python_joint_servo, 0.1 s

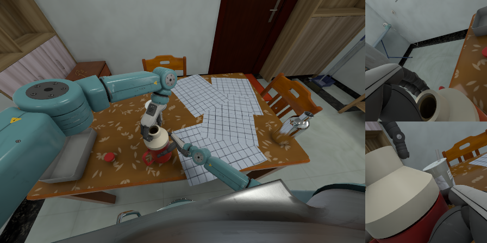R joints 5 15 -37 91 -121 13 -150, 420 34 122, 9 94 -33, 100 -10 0, 96, tips 15 -10 123, 21 109 121, 4 109 125. L joints 89 -5 -102 57 -73 112 23, 425 38 245, -1 -1 -100, 76 -65 0, 58, tips 14 -10 124, 22 -84 125, 4 -83 125. Torso joints 388. Base. Head -13 52. Camera 116 -17 678, 60 -14 -79, -22 -97 0
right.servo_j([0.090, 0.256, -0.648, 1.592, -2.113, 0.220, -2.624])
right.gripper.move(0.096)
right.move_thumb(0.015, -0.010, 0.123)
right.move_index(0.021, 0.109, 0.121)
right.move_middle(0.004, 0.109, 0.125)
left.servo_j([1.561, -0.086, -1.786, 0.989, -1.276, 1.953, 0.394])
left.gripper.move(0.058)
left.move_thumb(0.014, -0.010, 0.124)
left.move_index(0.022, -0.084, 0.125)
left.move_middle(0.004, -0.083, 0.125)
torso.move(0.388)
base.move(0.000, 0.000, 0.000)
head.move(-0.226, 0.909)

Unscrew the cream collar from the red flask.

right.servo_j([0.093, 0.255, -0.651, 1.585, -2.112, 0.218, -2.626])
right.gripper.move(0.089)
right.move_thumb(0.013, 0.024, 0.124)
right.move_index(0.020, 0.073, 0.126)
right.move_middle(0.003, 0.080, 0.126)
left.servo_j([1.583, -0.096, -1.819, 1.139, -1.440, 1.969, 0.117])
left.move_thumb(0.015, -0.011, 0.124)
left.move_index(0.021, -0.083, 0.125)
torso.move(0.390)
